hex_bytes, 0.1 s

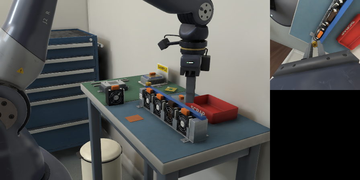R 149 254 690, 1 100 -1, 29 0 96, 18. Base. Camera 382, 0 32 95, 100 0 0

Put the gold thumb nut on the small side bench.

8AE7B580F8057FCAB7E7D800800800
